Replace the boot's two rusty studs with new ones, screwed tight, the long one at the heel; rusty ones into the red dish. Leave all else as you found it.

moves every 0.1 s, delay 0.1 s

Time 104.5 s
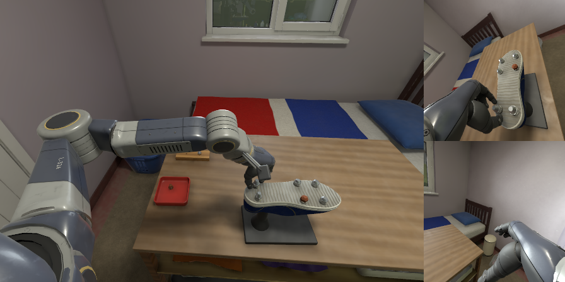C539 R641563247515579560587461530096t515488623i521606624m504606625r487607622l472604602e603610195 L530608342499600500418500443013t515473624i515433626m506457573r490460564l478460558e430560331 E522539

L499499499500451500500
L500499500500449500500
L500499500500447500500e555496505
L498500499500446501500e557484499
L498500498500446501500e553470493
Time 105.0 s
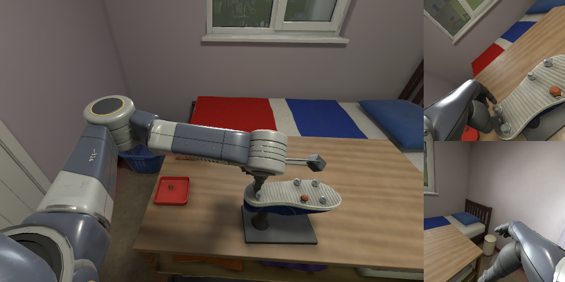C539 R641563247515579560587461530096t515488623i521606624m504606625r487607622l472604602e603609195 L530608342500600500496500400013t515473624i515433626m506457574r490460566l478460559e453555335 E522539

L498500498500447501500e549464487
L499499499500449500500e543468484
L499498499500467500500e527480488
L499498499500488500500
hold
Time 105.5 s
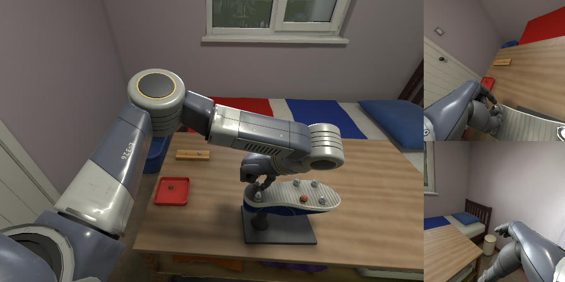C539 R640564247515579560587461530096t515488623i521606624m504606625r487607622l472604602e602610195 L530608342500600500575500434013t515473624i515433626m506457574r490460566l478460559e475540330 E522539

L498500500t500497500i500505500
Lt500495500i500507500
Lt500495500
Lt500496500i501507500
Lt500498500i501507500
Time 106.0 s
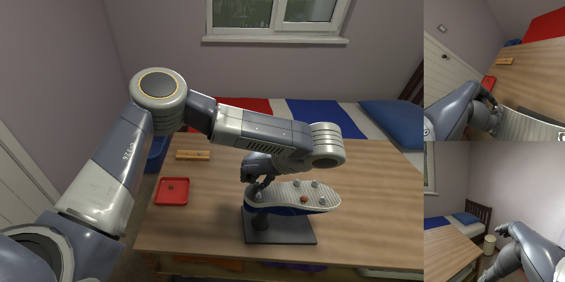C539 R640564247515579560587461530096t515488623i521606624m504606625r487607622l472604602e602610195 L530608342500600500576500435007t515469624i515439626m506457574r490460566l478460559e476540330 E522539

Lt501497499i501505498
Lt501492497i501509496m500500498r500500498l501500499
Lt501487496i502512495m500500497r500500497l501500497
Lt501487496i502513495
Lm500500497r500500497
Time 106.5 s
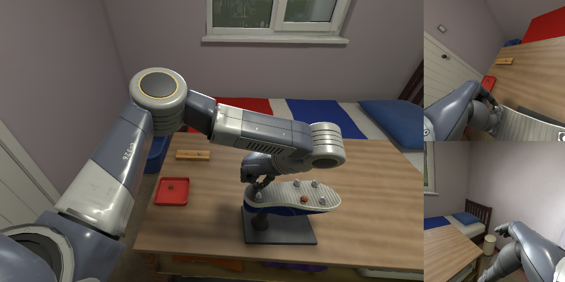C539 R640564247515579560587461530096t515488623i521606624m504606625r487607622l472604602e602610195 L530609342500600500576500435004t515468624i516441625m506457573r490460564l479460558e476540329 E522539

Lm500500497r500500497l501500498
L499499499m500500497l501500498
Lm500500497r500500497l500500498
L499499499500502500500m500500497l500500498
L499499499500520500500
L499499500500541499500m500500497r500499498l500499498e472488503
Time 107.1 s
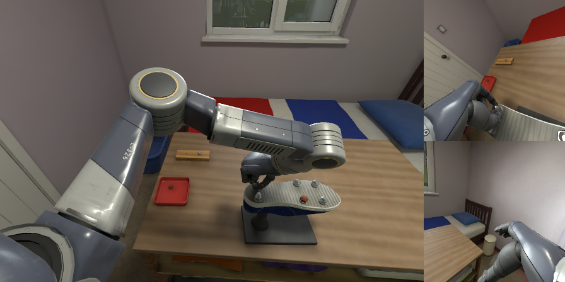C539 R640564247515579560587461530096t515488623i521606624m504606625r487607622l472604602e602610195 L530609342499600500575500434004t515467624i516441625m507456567r490460559l479460554e476540329 E522539

L499499499500551499500
L499499499500553500500
L499500499500553500500m500499498r499499499l500499499e449505505
L499499499500553500500
L499499498500552499500e446508497
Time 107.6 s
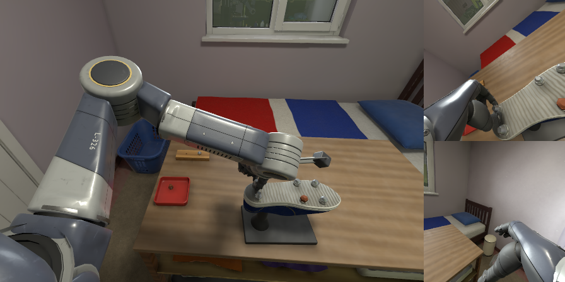C539 R641563247515579560587461530096t515488623i521606624m504606625r487607622l472604602e603610195 L530608342499600500494500400004t515467624i516441625m507456564r490459557l479459552e455537332 E522539

L499499498500550499500r500499499
L499499498499546500500
L499499498499540500500e471516496
L499499499500537499500
L499499499500536499500
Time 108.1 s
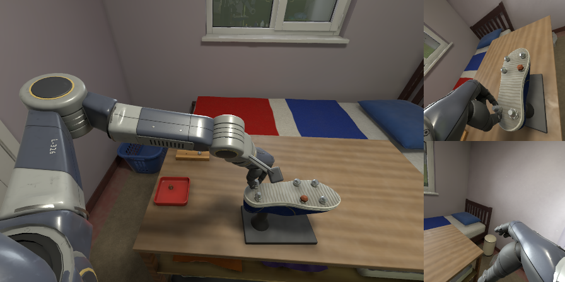C539 R641563247515579560587461530096t515488623i521606624m504606625r487607622l472604602e603610195 L530608341499600500418499442004t515467624i516441625m507455563r490458556l478459551e431543329 E522539

L499499499500536499500
L500499499500536500500e502544505
L500499499500540500500e513559506
L499499499500546500500e528553507
L499500499500550501500
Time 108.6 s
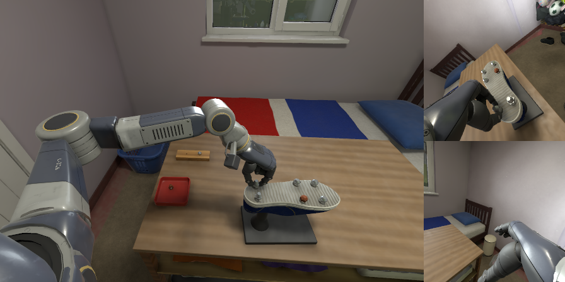C539 R641563247515579560587461530096t515488623i521606624m504606625r487607622l472604602e603610195 L530608341500600500400500508004t515468624i516441625m507455563r490458556l478459551e429565331 E522539

L499500499500552501500t501489497i502512496r500499499
L499499498500537500500t500495499i501505499
L499499499500515499500t500501500i500499500r500501500
L498499499501503500500t500501500i500498500r500501500
L498499499501499500500t499502500i499497500
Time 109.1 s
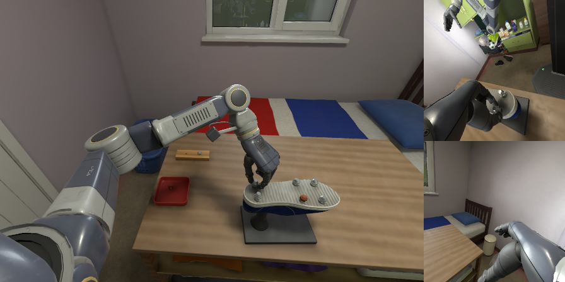C539 R641563247515579560587461530096t515488623i521606624m504606625r487607622l472604602e603610195 L530608341501600499430501571006t516469624i516440626m507455563r490458556l478459551e445572334 E522539

L499500500501483501500t500503500i500496500e486498498
L499500500500462501500t500504500i500495500m500501503r500500503l500501502
L498500500500452500500t500503500i500496500m500500504r500501504l500501503e462494492
L498500500500452499500t499501500m500503506r500501507
L498499499500454499500i499499500m500501507l501501505
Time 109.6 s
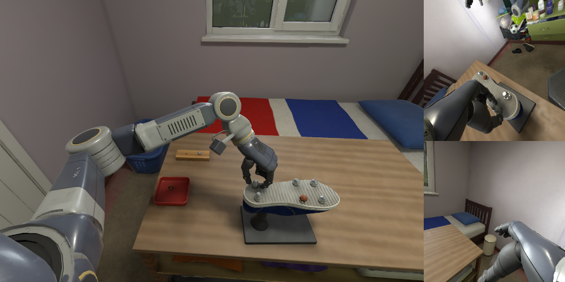C539 R641563247515579560587461530096t515488623i521606624m504606625r487607622l472604602e603610195 L530608341499600500405499532013t516473624i516435626m507456566r490459558l478459553e434571332 E522539

L499499499500457499500r500501504
L500499499500459500500m499499504r500500502l501501504
Re500500501 L499499499500458500500r500500502l500500502e507484503
L499500499500457500500m500499502r500500502
L499500500500455500500l500500501
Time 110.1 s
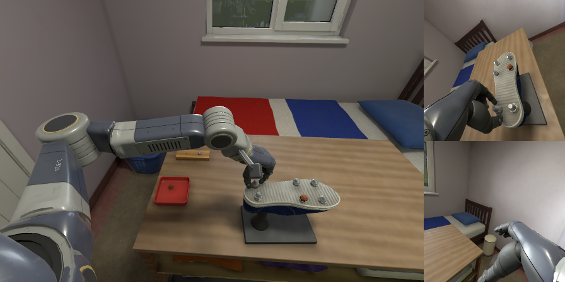C539 R641563247515579560587461530096t515488623i521606624m504606625r487607622l472604602e603610195 L530608341499600500416500445013t515473624i515433626m506457573r490460565l479461559e430561332 E522539

L500499500500451500500e538486511
Re500500501 L500499500500448500500
L499499500500446500500e554493507
L499500499500446501500e558489502
L499499499500446501500e556473496
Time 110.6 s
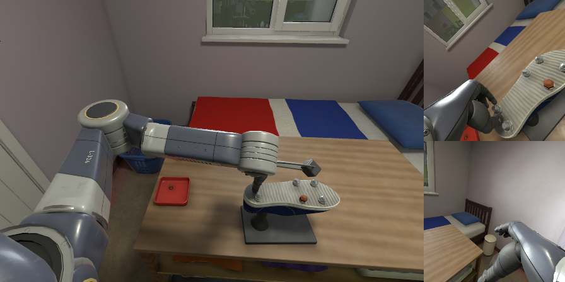C539 R641564247515579560587461530096t515488623i521606624m504606625r487607622l472604602e603610195 L530608342500600499485500401013t515473624i515433626m507456574r490460566l479461560e449557335 E522539

L498500499500446501500e553461489
L498499499500446501500e548462484
L499498499500455500500t500495500i500506500e538472484
L499498499500477500500
L498499500500494500500t500495500i501506500
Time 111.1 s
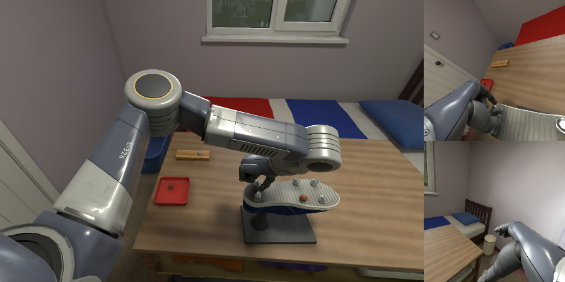C539 R640564247515579560587461530096t515488623i521606624m504606625r487607622l472604602e602610195 L530608341500600500576500435010t515471624i515436626m507456574r490460566l479461560e476539329 E522539

L498500500t500495500i500502500
Lt500496500
L499500499500502500500t501497499i501505499
L499500499500510500500t501492497i502510497m500500498r500500498l500500498
L499500500500529499500t501488496i502515495m500500497r500500497e482490502
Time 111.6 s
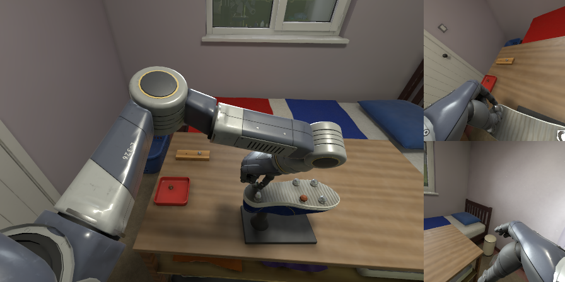C539 R640563247515579560587461530096t515488623i521606624m504606625r487607622l472604602e603610195 L530608341499600500576500435005t515467625i515439626m507456574r490460566l479461560e476540329 E522539

L499500500500546499500m500500497l501500497
L498500500500552500500i502515495m500500497r500500497
L499500499500553500500t501488496i502514495m500500497r500500497l501499498e451502506
L499500499500553500500m500500497r500500497l500500498
L499500499500552499500m500500497r500500497l500500498
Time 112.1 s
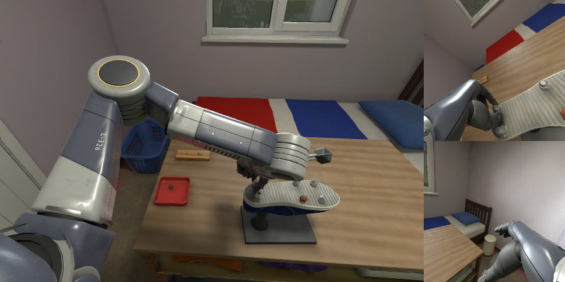C539 R641564247515579560587461530096t515488623i521606624m504606625r487607622l472604602e603610195 L530609342499600500497500400004t515467624i516441625m507456569r490460561l479460556e452537332 E522539

L499499499500550499500e447508496
L499499499500548500500m500500497r500499497l500499498
L499500499500543500500e466511494
L499500500499537499500m500500497l500499498
L500499500499535499500m500500497r499499498l500499498
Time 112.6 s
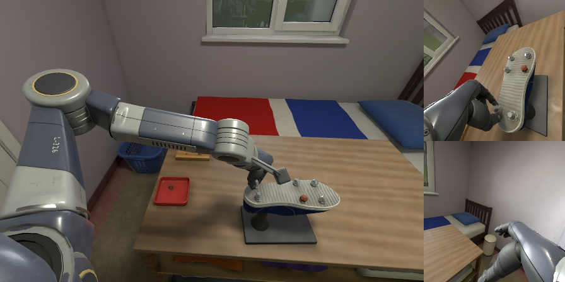C539 R641563247515579560587461530096t515488623i521606624m504606625r487607622l472604602e603610195 L530609341499600501425500434004t515467624i516441625m507456566r491459558l479460553e433541330 E522539

L500499500500535500500
L500499500500536500500e494539504
L500499500500537500500i502512496m500499499r500498499e502556505
L500499500500542500500e516562506
L499500499500547500500
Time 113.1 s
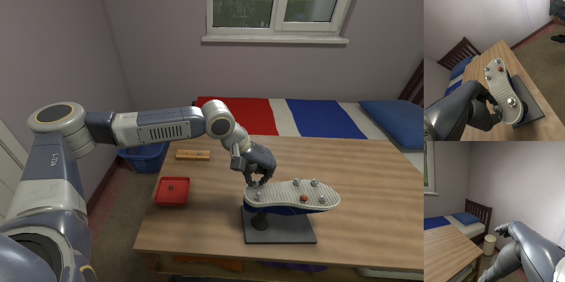C539 R641563247515579560587461530096t515488623i521606624m504606625r487607622l472604602e603609195 L530608342500600500400500496004t516468624i516441625m507455563r490458556l478459551e428559331 E522539

L499500499500550500500
L499499499500550500500t500489497i502510497
L500499499500533500500t500496499i501504499
Lt500501500i500499500
L499499499501502501500t499502500i499498500
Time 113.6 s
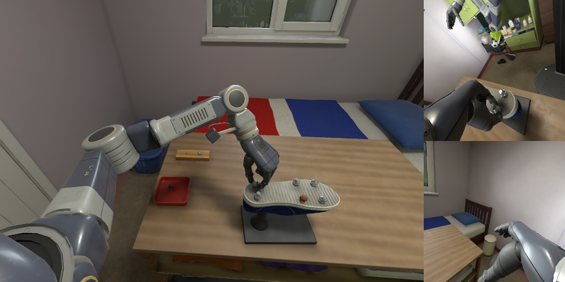C539 R641563247515579560587461530096t515488623i521606624m504606625r487607622l472604602e603610195 L530608341501600499428501569005t517468624i516441625m507455562r490457556l478459551e444572334 E522539

L499500499501498501500t499503500i499497500
L499500499500480501500t499504500i499496500e482498497
L498500499500459501500t499504500i499494500m500500502r500501502l501502502
L497500499500452500500t499502500m499501507r500502506l500502505e463492492
L498499499500453499500t499500500i500497500m499501505r500502504l501502505
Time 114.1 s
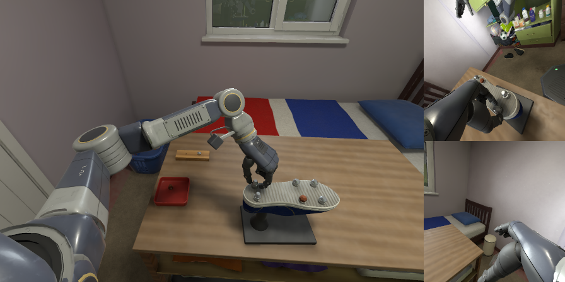C539 R640564247515579560587461530096t515488623i521606624m504606625r487607622l472604602e602610195 L530609341499600500411499545013t516473624i515436626m507455563r490457556l478459551e437571333 E522539

L499499500500455500500m499501507r500503504l500501503
L499499499500457500500m500499504r500501505l500500502
Re500500500 L500500499500459499500l500500502e497483500
L499499499500459499500m500500502
L499499500500459500500m500500502r500500502l501500502
